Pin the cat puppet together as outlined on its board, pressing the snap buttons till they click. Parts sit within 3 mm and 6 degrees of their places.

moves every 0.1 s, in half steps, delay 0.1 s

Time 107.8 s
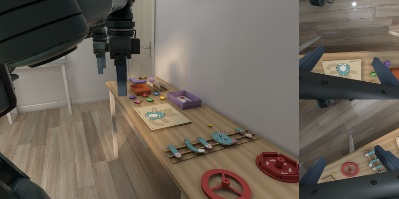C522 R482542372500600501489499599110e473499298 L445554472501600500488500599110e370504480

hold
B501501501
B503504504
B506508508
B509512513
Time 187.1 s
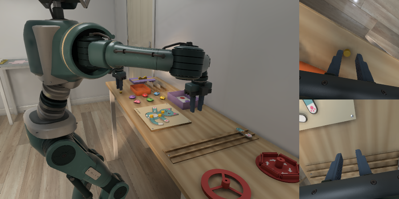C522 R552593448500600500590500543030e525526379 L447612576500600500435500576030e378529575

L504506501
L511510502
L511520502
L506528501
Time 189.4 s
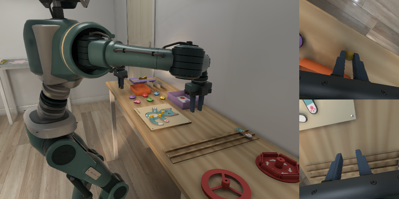C522 R552594448501600500590500543030e525526379 L450608575500600500435500576017e380527575

L555472421500500500500
L558490414
L557500412e575500488
L559500412e580498481
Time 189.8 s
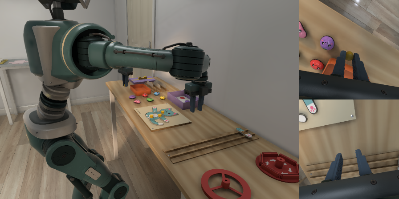C522 R552593448501600500590500543030e525526379 L461600558500600500435500576017e391525575

L559500414e583500476
L559500414
L557500412
L557500412
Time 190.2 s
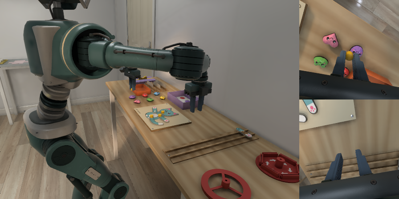C522 R552593448501600500590500543030e525526379 L475600539500600500435500576017e410525569

L558500414
L559500414e576506447
L559500412e578500438
L557500412501500498500
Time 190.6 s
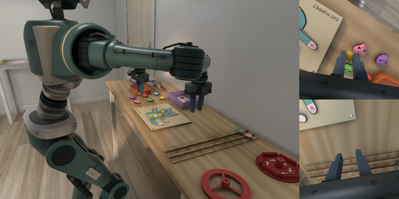C522 R552593448501600500590500543030e525526379 L488600519499600500435500576017e427527559

L558504414
L558508416
L550524426
L539536441
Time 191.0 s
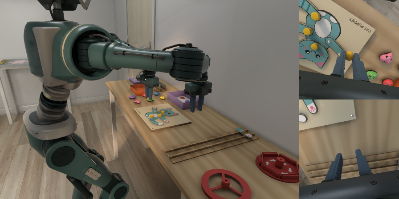C522 R552593448501600500590500543030e525527378 L501601500500600500435500576017e442529543

L523540466
L511534485
L503520497
hold
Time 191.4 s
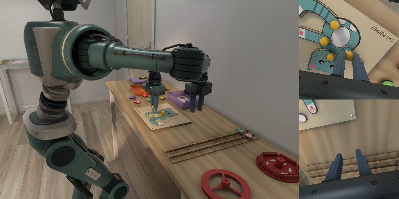C522 R552593448501600500590500543030e525527379 L507609491500600500435500576017e448535534

hold
hold
L502500500
L504504501e501496496
L506508499e504498491
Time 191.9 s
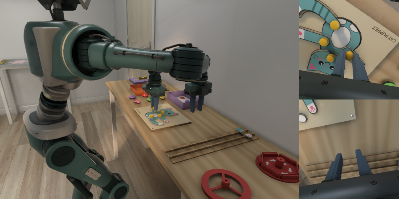C522 R552593448501600500590500543030e525527379 L507610491500600500435500576017e448536533

L506510499
L504510499
L502508501
L500510500
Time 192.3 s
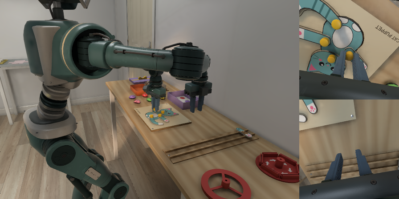C522 R552594448500600500590500543030e525526379 L508612491500600500435500576017e448536532

L500510500
L500510500
L500512500
L500512500
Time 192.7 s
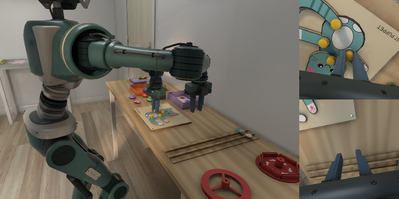C522 R552593448501600500590500543030e525526379 L508614491500600500435500576017e448538531

L500514500
L500518500
L500522500
L500526500
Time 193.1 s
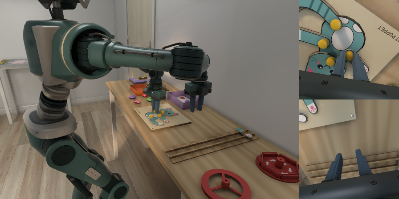C522 R552593448501600500590499543030e525526379 L508615491500600500435500576017e448538531

L502502500
L500500500
hold
hold
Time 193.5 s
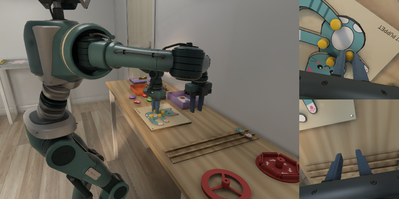C522 R552594448500600500590500543030e525526379 L508615491500600500435500576017e448539531

hold
hold
L500500500500500500514
hold
hold
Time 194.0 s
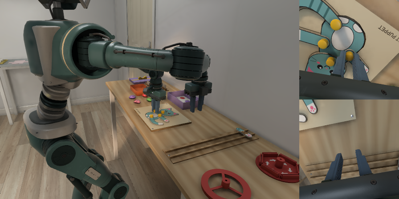C522 R552593448501600500590500543030e525526379 L508615491500600500435500576018e448539531

hold
L500498500
L500490500
L500476500
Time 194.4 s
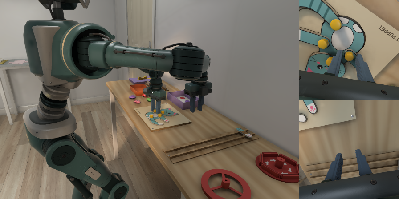C522 R552593448501600500590500543030e525526379 L508615491500600500435500576031e448538531

L498456499
L490440494500500500540
L478430485500500500540
L463426474500500502540e493452520
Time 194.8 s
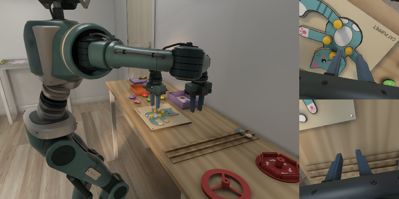C522 R552593448500600500590500543030e525526379 L507606491500600500435500576036e448534533

L446434464500500502540e492454518
L436446456500500500540e494464516
L436462456500500500540e494474510
L443474460500500502538e497484505
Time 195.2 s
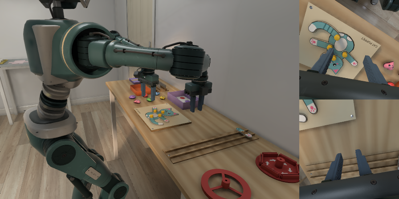C522 R552593448501600500590500543030e525526379 L496591483501600500435500576072e446524538

L456482470e498488500
Re500506498 L470490478e500494500
L485496489498500500500e500498500
hold
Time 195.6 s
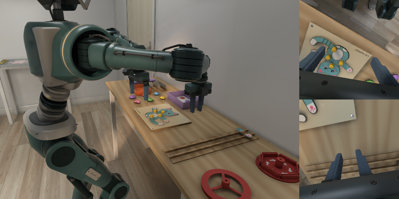C522 R552594448500600500590500543030e525527379 L486587476500600501435500576108e446522538

hold
hold
L500500500
hold
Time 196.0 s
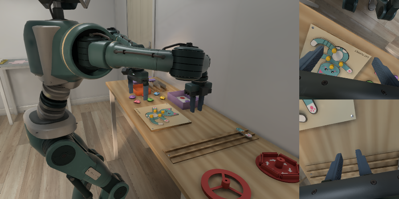C522 R552594448500600500590500543030e525526379 L486587475500600500435500576110e446521538

hold
hold
hold
hold
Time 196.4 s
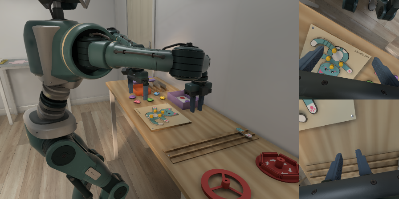C522 R552593448500600500590500543030e525526379 L486587475500600500435500576110e446521538

hold
hold
hold
hold
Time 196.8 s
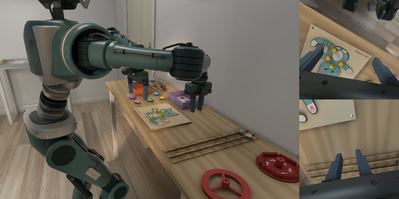C522 R552593448501600500590500543030e525526379 L486587475500600500435500576110e446521538

done
